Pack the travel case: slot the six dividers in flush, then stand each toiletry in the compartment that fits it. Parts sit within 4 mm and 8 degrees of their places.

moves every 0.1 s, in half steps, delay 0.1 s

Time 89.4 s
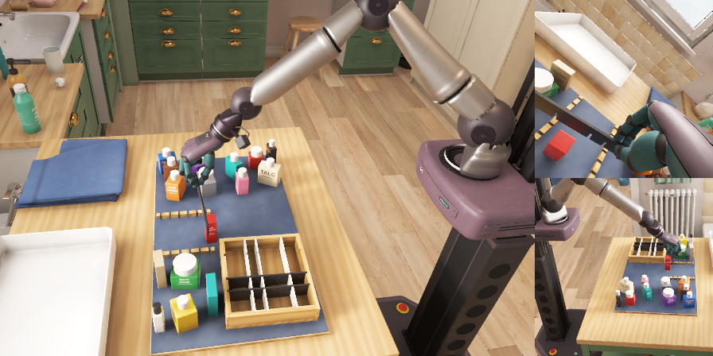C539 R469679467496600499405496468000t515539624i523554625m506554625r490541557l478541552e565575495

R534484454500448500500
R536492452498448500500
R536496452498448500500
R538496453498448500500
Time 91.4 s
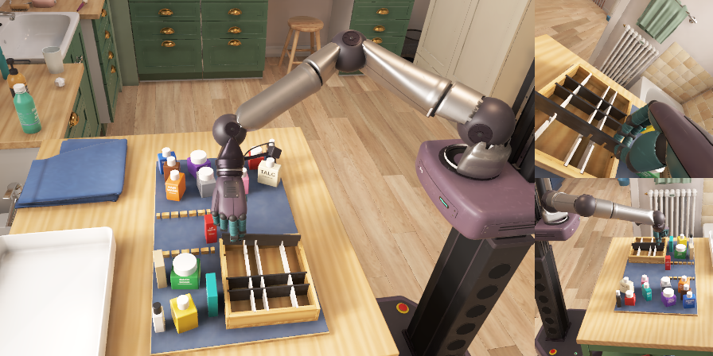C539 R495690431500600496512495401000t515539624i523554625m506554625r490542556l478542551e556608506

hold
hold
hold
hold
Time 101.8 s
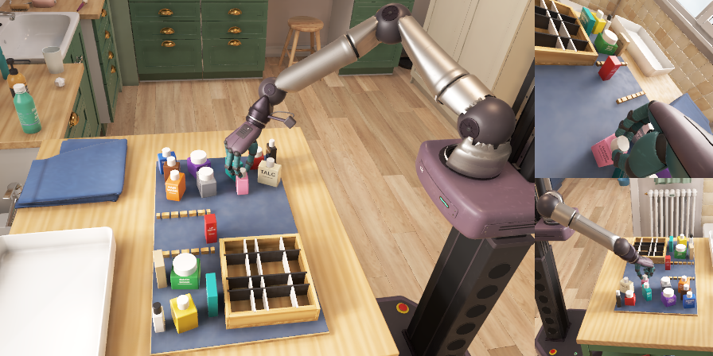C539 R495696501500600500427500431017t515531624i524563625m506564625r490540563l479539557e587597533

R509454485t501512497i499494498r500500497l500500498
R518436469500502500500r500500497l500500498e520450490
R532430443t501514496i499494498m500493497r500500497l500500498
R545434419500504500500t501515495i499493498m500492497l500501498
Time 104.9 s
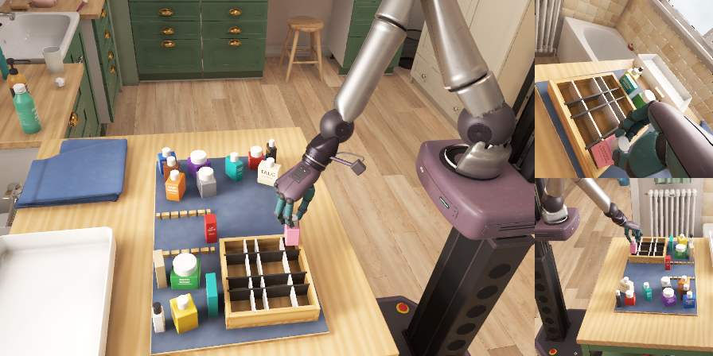C539 R528683441500600500422500438015t515532624i524562625m505563625r490543556l478542551e583558494

R504502501497490505500
R505506503496486507500
R505506503496486509500
R504508503
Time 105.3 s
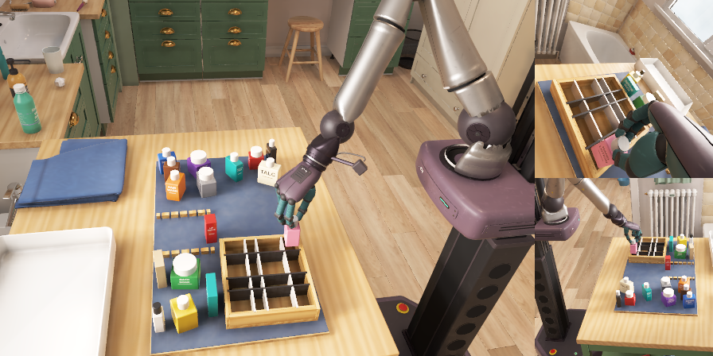C539 R528683441497600499426497433015t515532624i524562625m505563625r490543556l478542551e583561500

R504510501
R502512500
R502514500
R502514500
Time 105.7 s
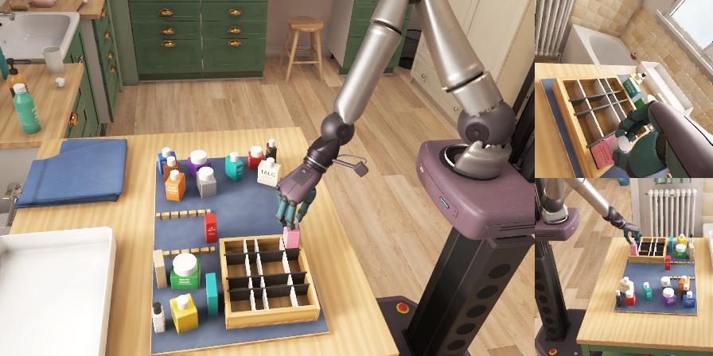C539 R528685441495600498427495432015t515532624i524562625m505563625r490543556l478542551e582563502

R502514498
R502514500
R502514500t500515495i498492497m501491496
R502514500
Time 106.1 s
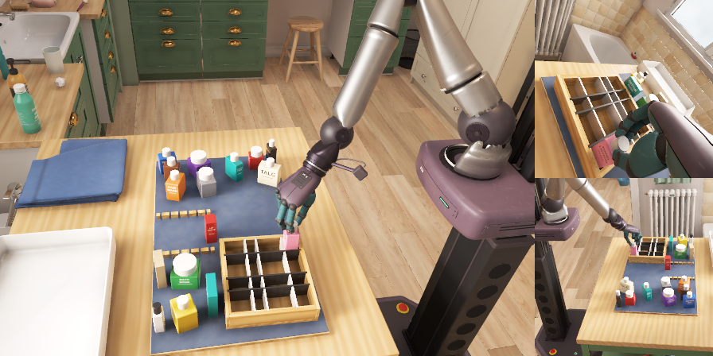C539 R528688441495600498427495432015t515532624i524562625m506563625r490543556l478542551e579565502

R502514500
R502514500
R502514500
R502514500
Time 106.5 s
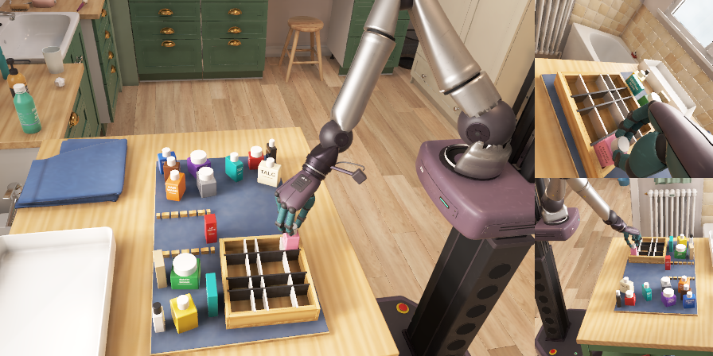C539 R528690441495600498427495432016t514531624i523562625m507563625r490543556l478542551e578566502

R502514500
R502514500
R502514500
R502512500
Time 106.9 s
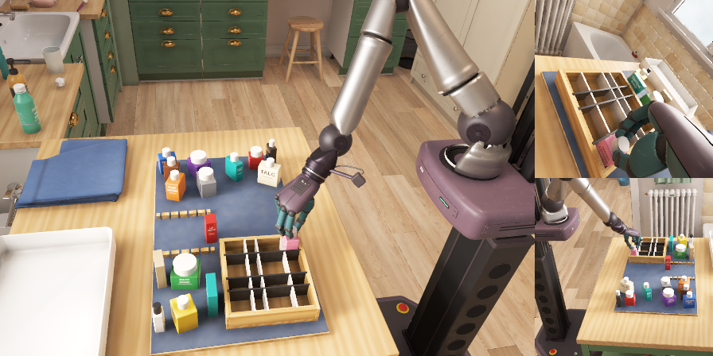C539 R528693441495600498427495432016t514531624i523562625m507563625r490543556l478542551e576568502

R502510500
hold
Rt500511497i499495499m500494498
Rt500502500i500499500m500499500
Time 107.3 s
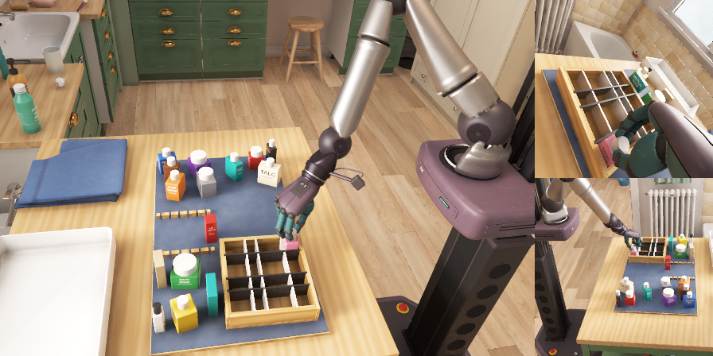C539 R528694441495600498427495432016t514531624i523562625m507563625r490543556l478542551e575569502

R502498500t500498500i500501500m500501500
Rt500496500i500503500m500503500
Rt500496500i500504500m500504500
hold
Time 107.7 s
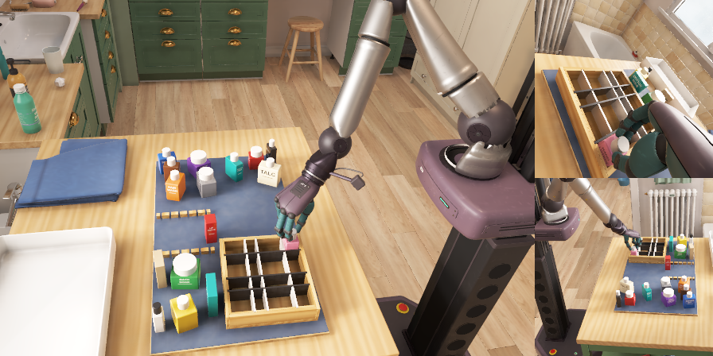C539 R528694441495600498427495432023t514528624i523565625m507566626r490543556l478542551e575569502

Rm500503500r500499502l500499501
Rt501499500i500502500r500497503l500500503
Rt501499500r500498506l500499504
R502496500r500499504l500499503
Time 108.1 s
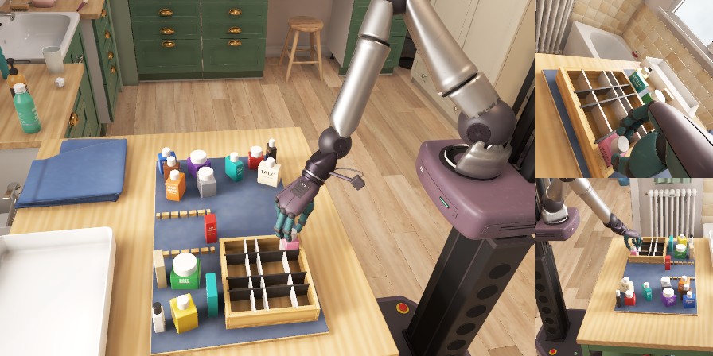C539 R528694441495600498427495432027t515526624i524568625m507569626r490540559l478541554e575569502

R502488500t500499500i500501500r500500503l501498505
R502474500r500500502
R500454502r500500502l501499503
R495442507500502500500r500500502l500500502
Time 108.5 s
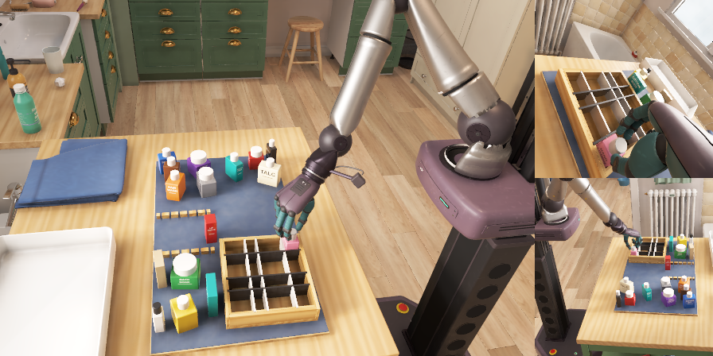C539 R528691441495600498427495432028t515525624i524569625m507569626r490540563l479539558e577567502

R480444520498510498500r500500502
R462456537498518498500t500498500i500502500m499501499r500500502l500500501
R437474559497530495500r500500502
R418486575497538495500m500501500
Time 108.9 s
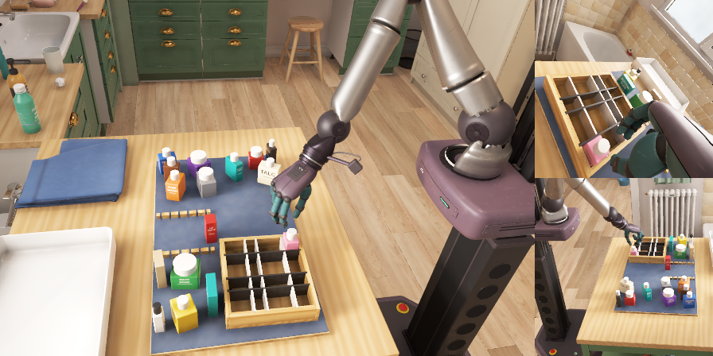C539 R524684444496600498423495436030t515525624i524569625m506569625r490540565l478539559e582563502

R403494589495544495500
R398496594495548495500
R393498597493550496500
R393498597493550496500
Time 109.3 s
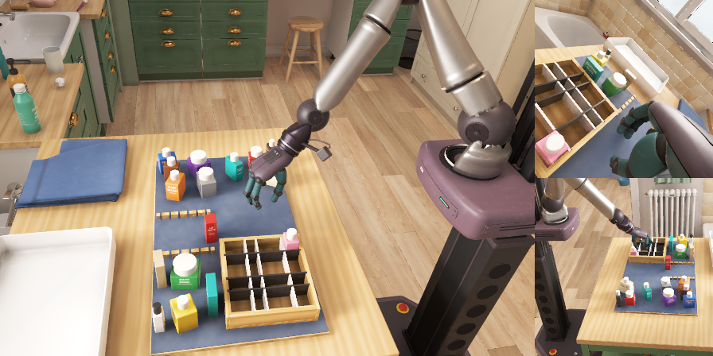C539 R507683460499600495409497459032t515523624i524571625m507570625r490540566l479539560e581564502

R393498599495550497500
R393498599495550497500
R395498597494550499500
R395496597494550499500
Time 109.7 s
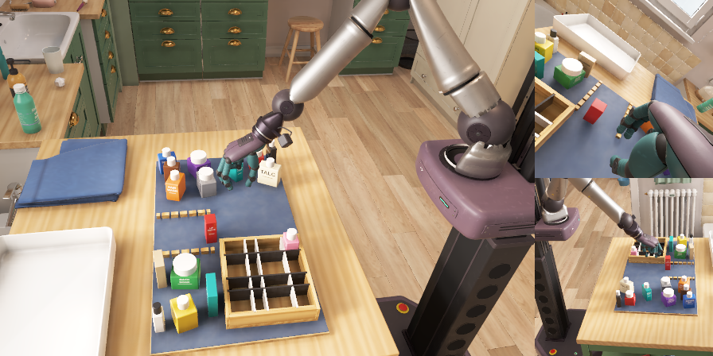C539 R492683473499600492402498482032t515523624i524571625m507570625r490540566l479539560e577566500

R395496599494550501500
R393496599494550501500
R393498597494550501500
R393498597494550501500
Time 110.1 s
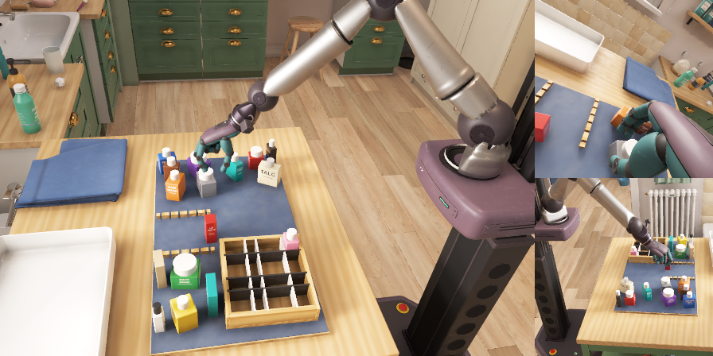C539 R472683491497599488401499513032t515523624i524571625m507570625r490540566l479539560e566572493

R395498597494550501500
R395498597493550503500
R395498597493550503500
R396502593493548503500
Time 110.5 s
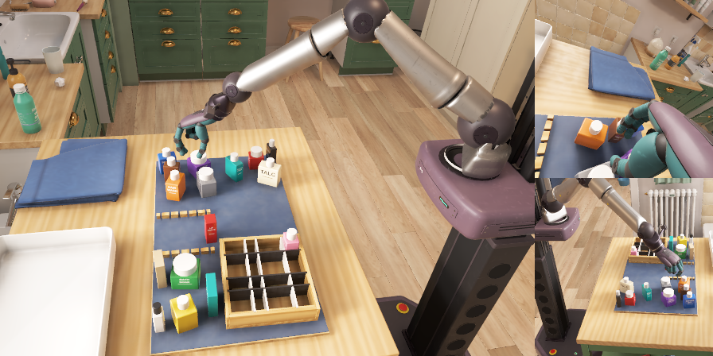C539 R457683504494599485407500536032t515523624i524571625m507570625r490540566l479539560e559580488

R403514587495544503500
R418526573495538503500
R441530551497530504500
R461528533497520504500
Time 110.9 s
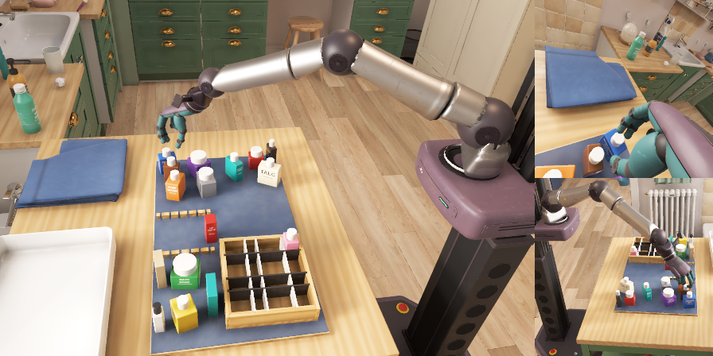C539 R442686518489598483418501557032t515523624i524571625m507570625r490540566l479539560e549598484

R480518516500512502500
hold
hold
hold
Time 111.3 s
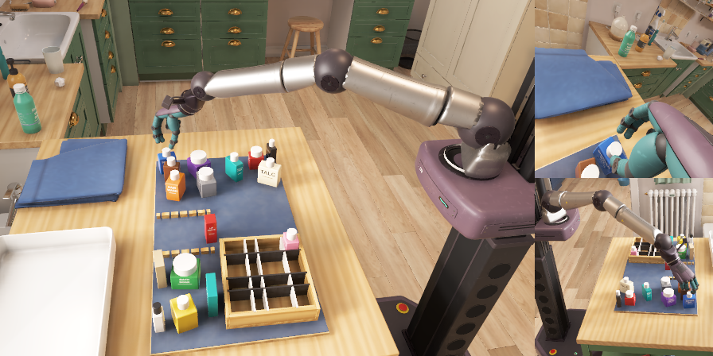C539 R438689521487598484422500563032t515523624i524571625m507570625r490540566l479539560e546609484

hold
R502512498
R502524498
R502534498
R502534500500498502500
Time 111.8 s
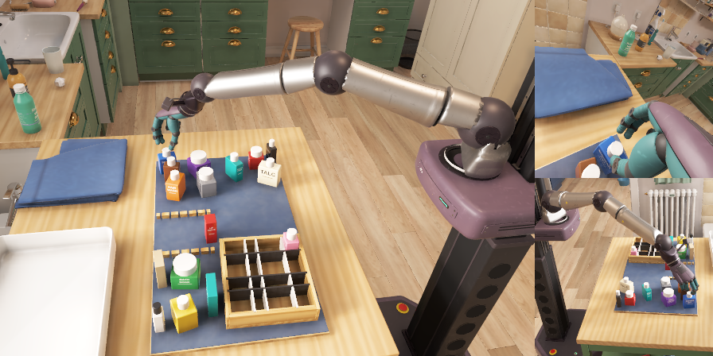C539 R438691521487598484422500563032t515523624i524571625m507570625r490540566l479539560e546611484

R502528500
R504520499t500505500i500495500m500494500
R502510498t500511500i500489500m500488500
R502506498t500511500i500489500
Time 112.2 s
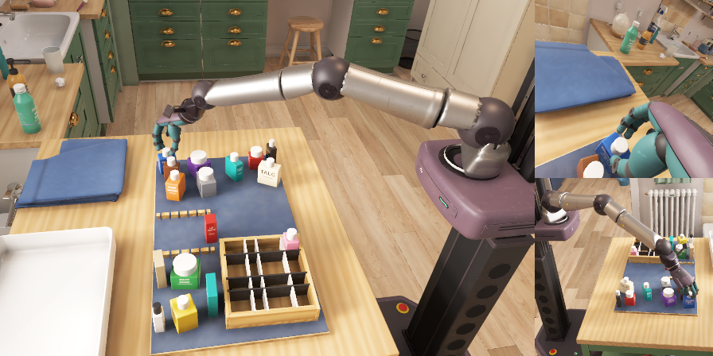C539 R438695521487598483422500562030t515524624i524570625m507569625r490540566l479539560e545614485

Rt500506500i500495500m500494500
Rt501501500m499497499
R504502499t501508498i499497499m499494498r500500499l500500499
Rt502515495i499494498m499491496r500500497l501500497
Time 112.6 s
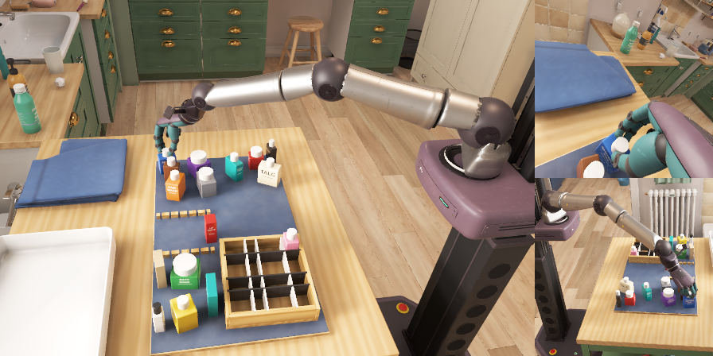C539 R437696521486598483422500562018t515529625i524562626m506563626r490540566l479539559e545614485

Rt502520493i499492497m500490495
Ri499492497r500500497
Rt502519494i498491498m500488496r500500497l501500498
R502490498m499488496l500500498
R502478498i498491497r500500497l500500498
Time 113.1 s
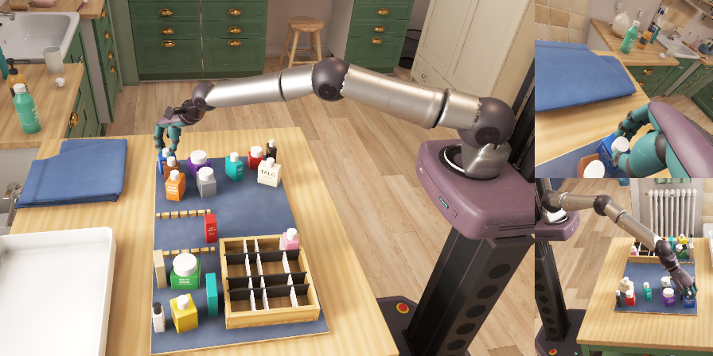C539 R438696521487598483422500562016t515531624i524561625m507562626r490540562l479539556e545614485

R502456498r500500497l500500498
R502430498t501516495i499493497m500490496l500501498
R502406498t500514496i499494498m500492496r500501497l500501498
R504392499t500515496m500491496l500501498
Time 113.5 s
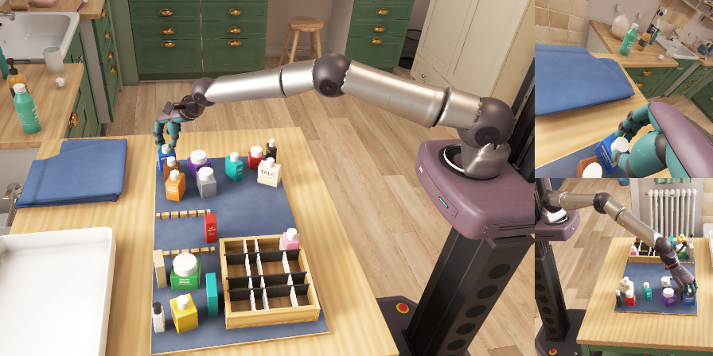C539 R438690521487598483422500562016t515530624i524561625m507562626r490540559l479540553e546608484

R510392492500498500500t500517495i499493498
R518402483500494500500t500519494i499492498m499490496r499501499l500501499
R532426462500488500500t501520493i498491497m499489495l500501499
R548450442500482498500i498492497r499501499
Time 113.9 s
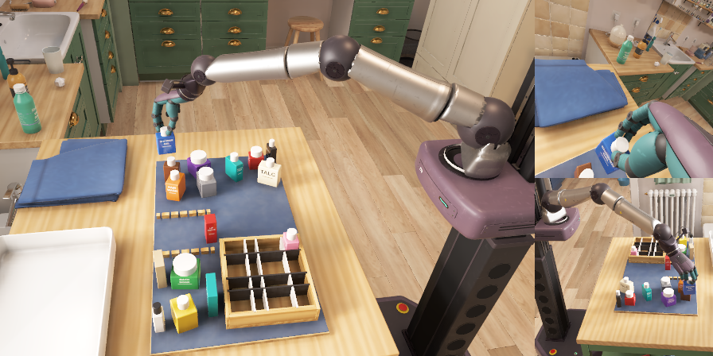C539 R438675520487598483421500561016t515530624i524560625m507562626r490541557l479541552e548599483

R565470419500474498500r500502499
R578484403500468500500
R589492393500466500500
R592496388500464500500
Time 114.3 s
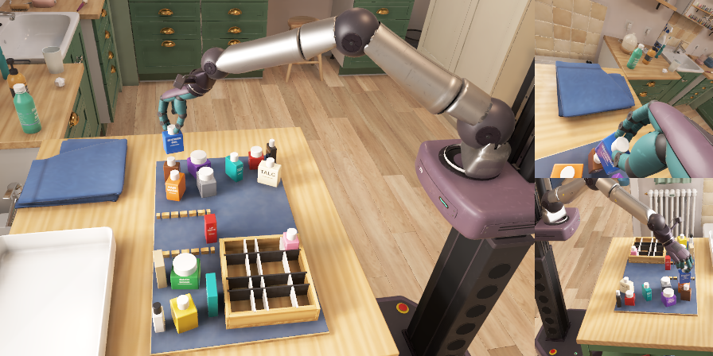C539 R447669510489598482414500552015t515530624i524561625m506562626r490543556l478542551e554583481

R592498386500464500500t500519494
R592498386500462500500
R592498388500462500500
R592498388500462498500
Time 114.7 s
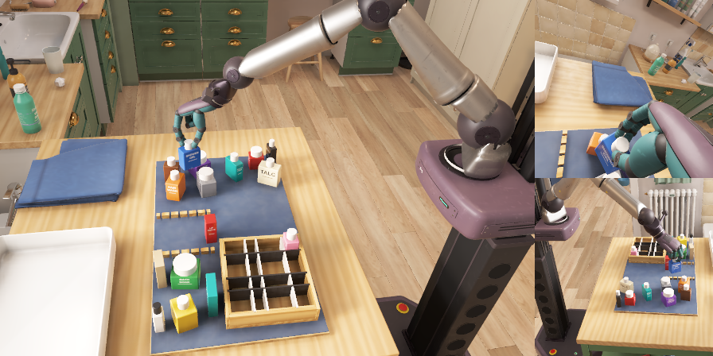C539 R463669490493598481405499532015t515530624i524560625m506562626r490543556l478541551e566567482

R592498388500462498500
R592498386498462498500
R592498388498464500500
R592496388498464500500
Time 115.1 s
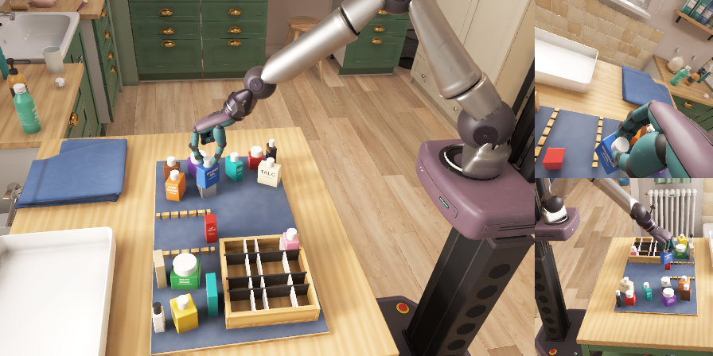C539 R475669474497598480401500514016t515530624i524560625m506562626r490543556l478541551e572562484

R591498390498464500500
R591498390500462500500
R592498388500462500500
R592498388500462500500
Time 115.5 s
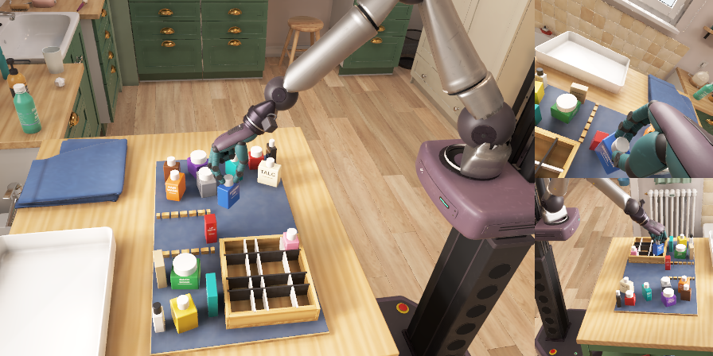C539 R491669454501598480400500492016t515530624i524560625m506562626r490543556l478541551e579556486

R592498388498464500500
R591498390498464500500
R591498390500464500500
R591498390500462500500
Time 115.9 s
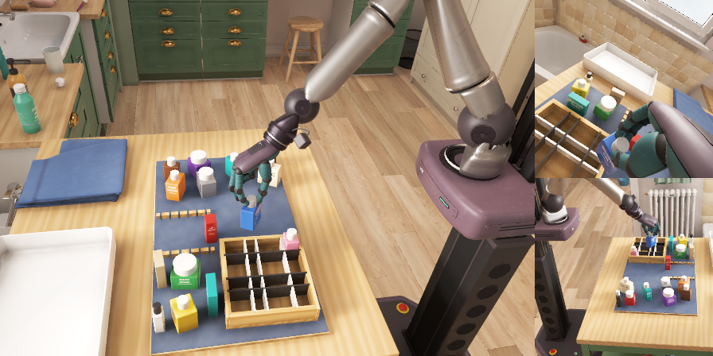C539 R506669437505598480404499472016t515530624i524560625m506562626r490543556l478541551e582554485

R592502388500462498500
R592510388498462498500
R589524391498464500500
R586542395498466500500
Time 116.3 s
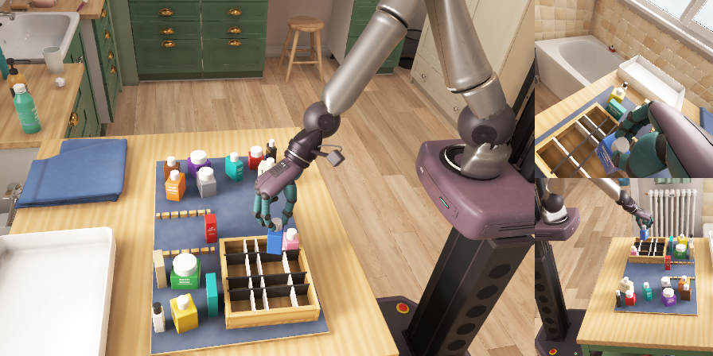C539 R520670419510598482412500453016t515530624i524560625m506562626r490543556l478541551e581554481

R575556411500472500500
R561562429500476500500
R542554453500484500500
R526540473
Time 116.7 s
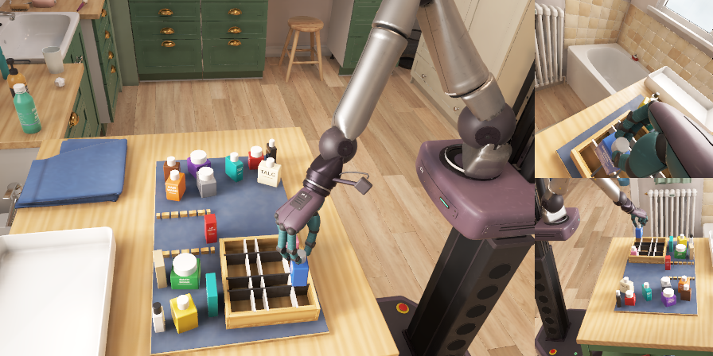C539 R531678405512598484420500440016t515530624i524560625m506562626r490543556l478541551e573558476

R513524488
R507510497500498500500
hold
hold
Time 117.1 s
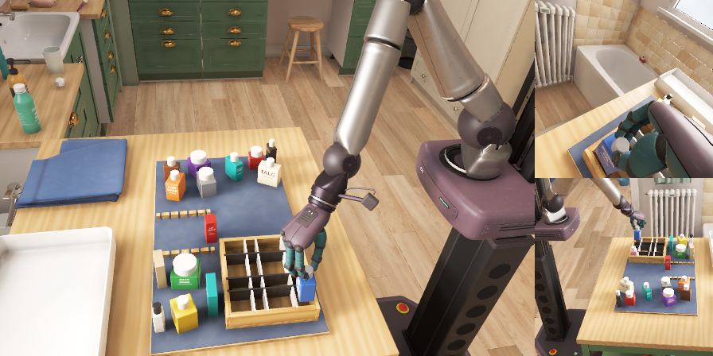C539 R534683402513598484422500438016t515530624i524560625m506562626r490543556l478541551e571560475

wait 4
R500498502
Rt499519494
hold
hold
hold
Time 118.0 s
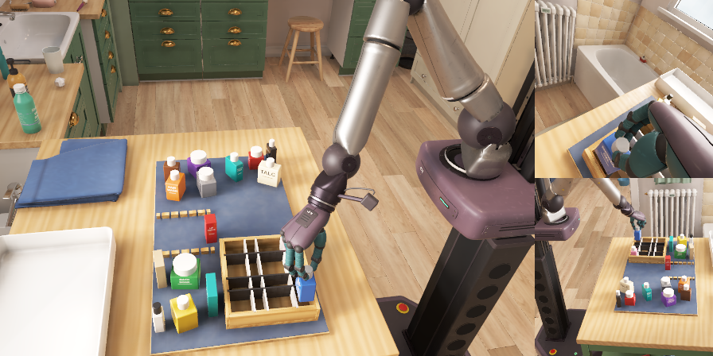C539 R533683402513598484422500438016t514530624i524560625m506562626r490543556l478541551e571561475

R504502501501498504500
R504504499501494506500
R504508499501494506500
R502510500
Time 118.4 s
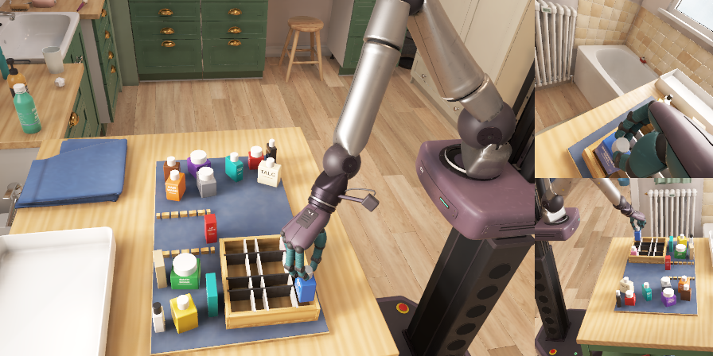C539 R533683402511598485423499436016t513530624i524560625m506562626r490543556l478541551e570561475

R502512500
R502514500
R502514500
R502514502
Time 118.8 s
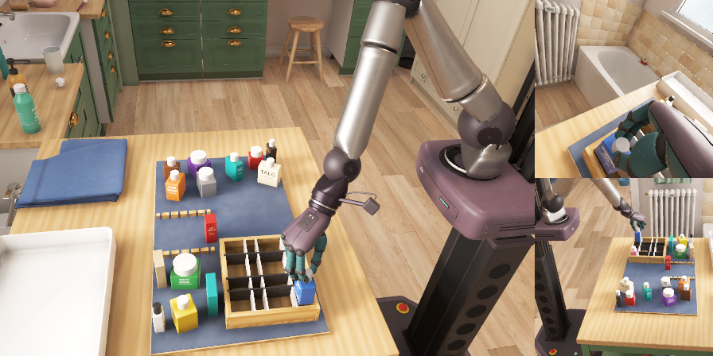C539 R534685402511598485424498435016t513530624i524560625m506562626r490543556l478541551e569562475

R502514502
R502514502
R502514502t502519494
R502514502
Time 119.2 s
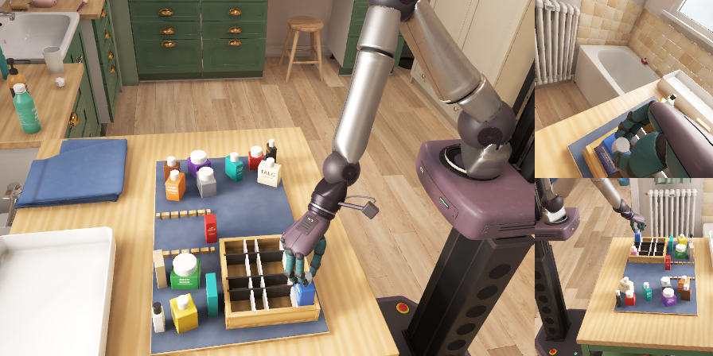C539 R533688402511598485424498435016t513530624i524560625m506562626r490543556l478541551e566565475

R502514500
R504514501
R504514501
R502514502
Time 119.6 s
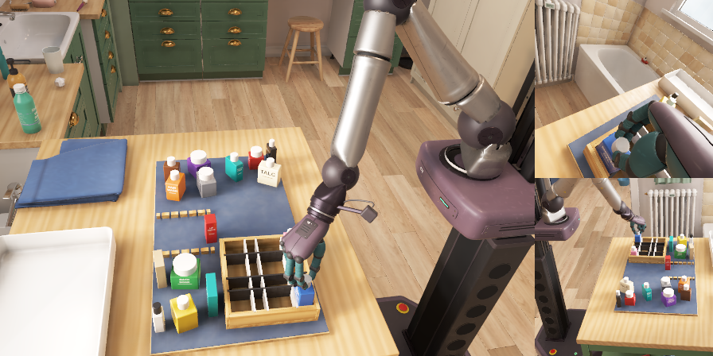C539 R533690402511598485424498435016t514530624i524560625m506562626r490543556l478541551e565566475

R502514502
R502514502
R502512500
R502508500
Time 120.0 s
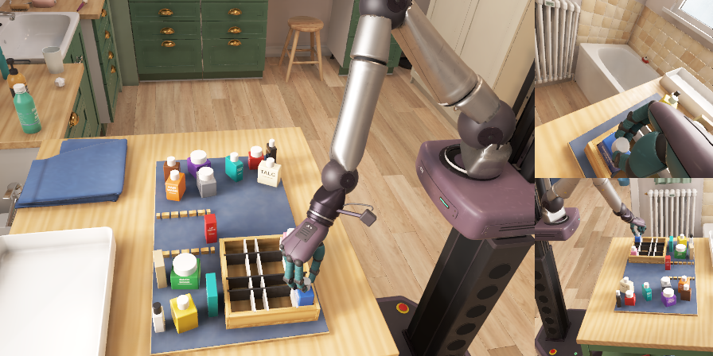C539 R534693402511598485424498435016t514530624i524560625m506562626r490543556l478541551e563569475

hold
R502502502t501513496i499495498m500492497
R502500502t500503499i500499499m500498499
R502498502t500498500i500502500m500502500
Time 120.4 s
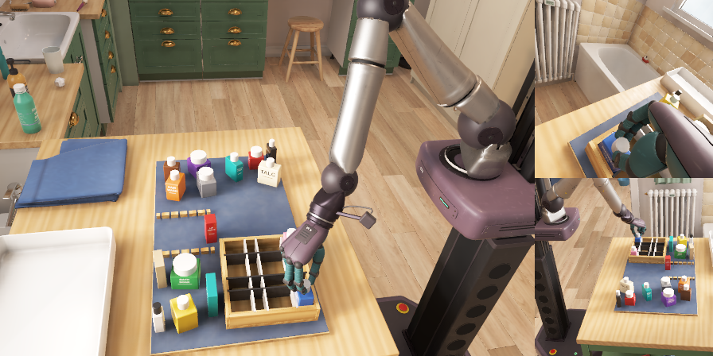C539 R534694402511598485424498435016t514530624i524560625m506562626r490543556l478541551e562569474

Rt500497500i500504500m500504500
Rt500494500i500506500m500507500r500499501l500500501
Ri500506500m500506499r500498504l500500503
Rt501498500m500503499r500499503l500499503
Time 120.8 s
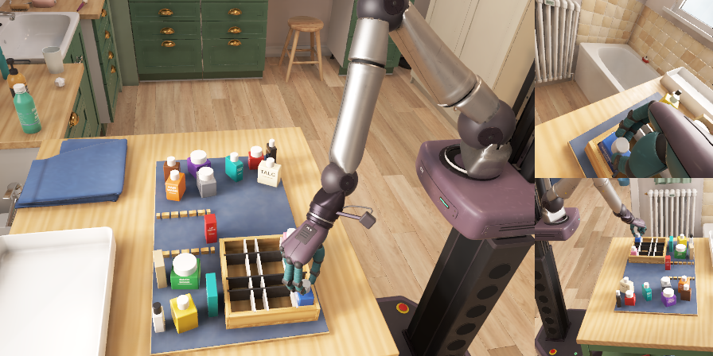C539 R533694402511598485424498435026t514525624i524565625m506568626r490543556l478542551e562569474

Rr500498506l501498506
Rr500499504l500499503
R502496500r500500504l500500503
R502488500r500500503l500500502
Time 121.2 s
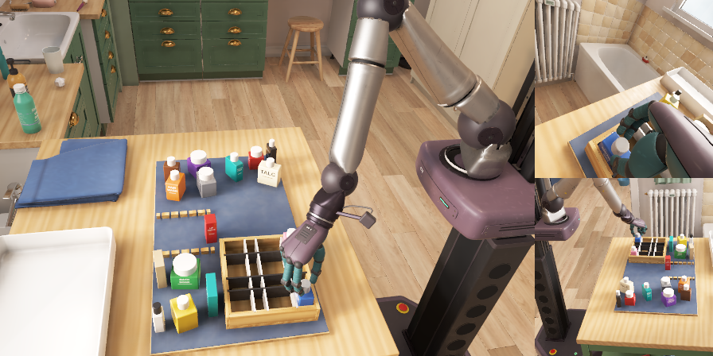C539 R534694402511598485424498435029t515524624i524568625m506569625r490541562l478540556e562569474

R502474500
R500456502500502500500r500500502
R491444502502504502500r500500502l501500501
R473446501504510503500
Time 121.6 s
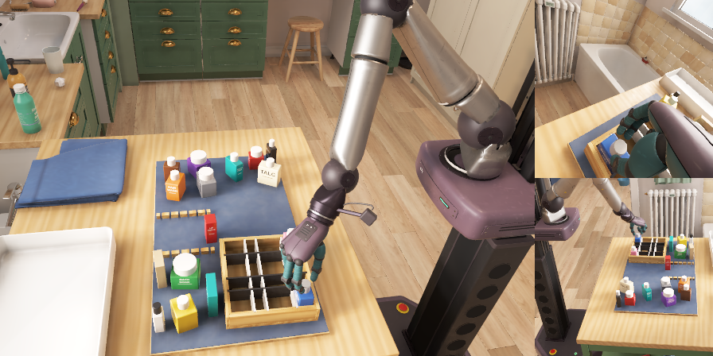C539 R533691402511598485424498435029t515524624i524569625m506569625r490541565l478540558e565567474

R449456500505516503500
R417472498507524505500l500499501
R393486497509532506500
R374494497511538508500
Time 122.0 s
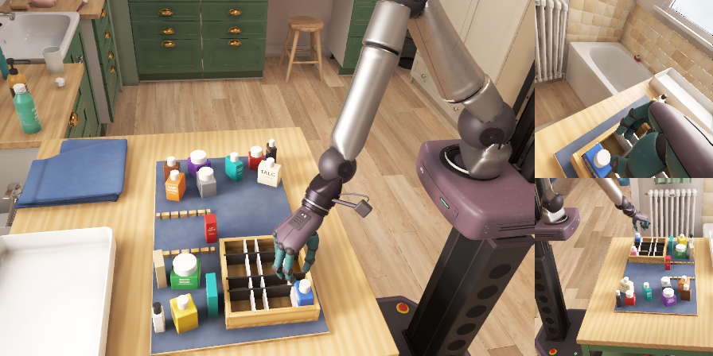C539 R524684402507599487418499443029t515524624i524569625m506569625r490541566l479539560e570560465

R366496498513542507500
R360496497513542507500
R362500497515542507500
R373510495513538509500
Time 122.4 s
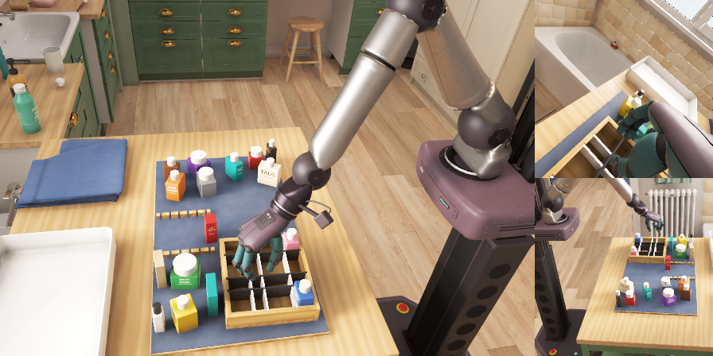C539 R503684402503600492407500462029t515524624i524569625m506569625r490541566l479539560e571562442

R389520494513534509500
R417524496509526506500
R443522499507518504500
hold
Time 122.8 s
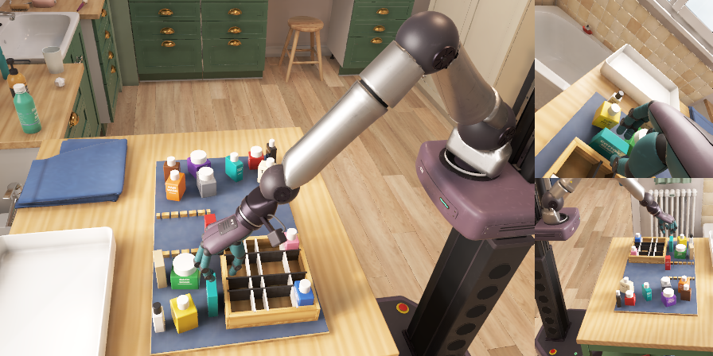C539 R487687401499600498402499478029t515524624i524569625m506569625r490541566l479539560e571569426

hold
R497502504
hold
hold
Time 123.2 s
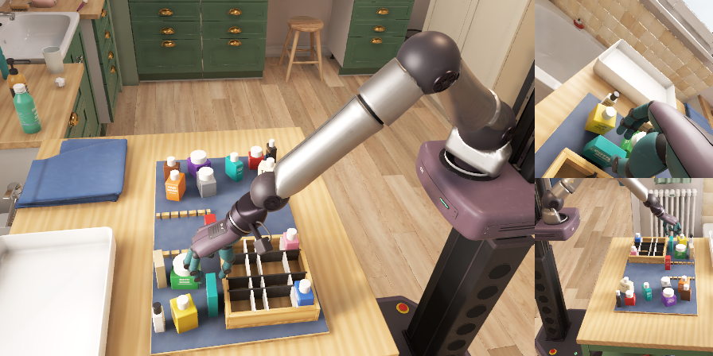C539 R483688401499600500402499482029t515524624i524569625m506569625r490541566l479539560e571573420

hold
hold
hold
R501500504
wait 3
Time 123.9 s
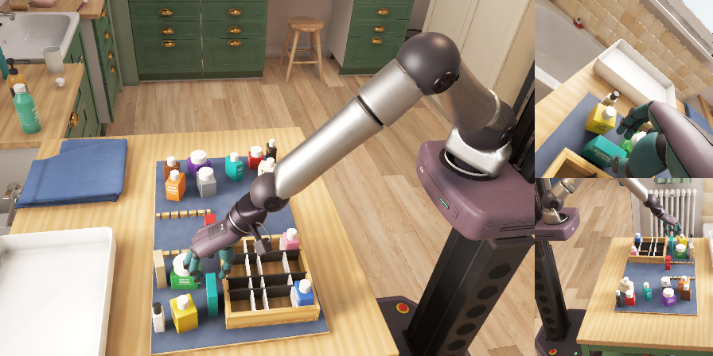C539 R483689401499600500402499482029t515524624i524569625m506569625r490541566l479539560e571574420

R502514502
R504530503
R504540503
R502540502
R502530502
